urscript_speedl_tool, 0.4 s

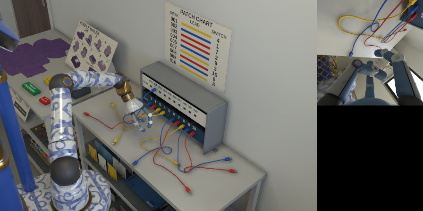R -63 1158 1394, 47 78 -42, 58 -63 -52, 31, tips 0 28 103, 18 10 147, -18 10 146. Base. Camera 1291, 0 59 80, 100 0 0

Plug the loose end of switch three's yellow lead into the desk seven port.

speedl(in_tool([-0.055, -0.120, -0.097, 0.15, -0.70, 0.92]), a=5)
rq_move(200)
set_thumb([0.000, 0.000, 0.000])
set_index([0.000, 0.000, 0.000])
set_middle([0.000, 0.000, 0.000])
set_base([0.000, 0.000, 0.000])
